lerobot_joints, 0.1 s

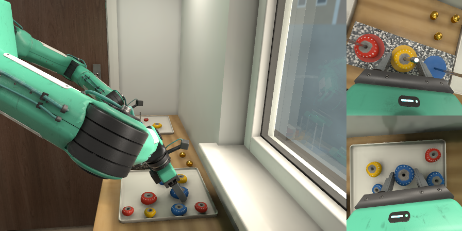R joints 66 42 -101 104 -148 63 86, 599 -200 19, 49 -3 -87, -7 -100 0, 54. L joints 56 44 -89 112 29 -67 -106, 559 165 43, 50 -6 -86, -11 -99 1, 70. Torso joints 696. Base. Camera 304 -922 516, 33 89 -30, 94 -34 2
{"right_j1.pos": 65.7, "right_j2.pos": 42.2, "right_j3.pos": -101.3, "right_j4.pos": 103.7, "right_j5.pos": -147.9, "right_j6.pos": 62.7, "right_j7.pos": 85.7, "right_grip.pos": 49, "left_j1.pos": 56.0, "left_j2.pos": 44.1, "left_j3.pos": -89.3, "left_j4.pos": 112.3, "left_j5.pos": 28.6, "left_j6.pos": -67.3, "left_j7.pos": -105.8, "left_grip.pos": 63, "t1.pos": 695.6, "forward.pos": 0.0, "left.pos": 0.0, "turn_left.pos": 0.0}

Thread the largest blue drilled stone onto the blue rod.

{"right_j1.pos": 65.9, "right_j2.pos": 42.2, "right_j3.pos": -101.2, "right_j4.pos": 104.0, "right_j5.pos": -147.6, "right_j6.pos": 63.0, "right_j7.pos": 85.6, "right_grip.pos": 40, "left_j1.pos": 55.8, "left_j2.pos": 44.5, "left_j3.pos": -89.3, "left_j4.pos": 113.0, "left_j5.pos": 28.3, "left_j6.pos": -67.5, "left_j7.pos": -105.4, "left_grip.pos": 63, "t1.pos": 695.5, "forward.pos": 0.0, "left.pos": 0.1, "turn_left.pos": 0.0}
